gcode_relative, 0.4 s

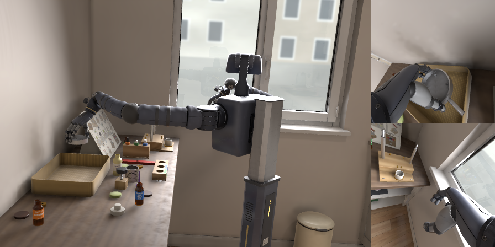R 470 -290 241, 0 0 -100, 100 0 0, 57, tips 15 11 124, 24 83 125, 6 83 125, -10 40 66, -21 39 59. L 600 567 173, -1 0 -100, -2 -100 0, 96, tips 15 3 125, 21 -110 121, 4 -109 124, -12 -104 122, -28 -105 101. Base. Camera -1038 1459 682, 69 -69 -22, -70 -72 6

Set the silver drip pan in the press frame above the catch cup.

T1 G91 G1 X0.0 Y0.0 Z0.0 A0.0 B0.0 C0.0 S57.1
T2 G91 G1 X-5.1 Y-86.0 Z24.7 A0.1 B-0.1 C-9.9 S83.1
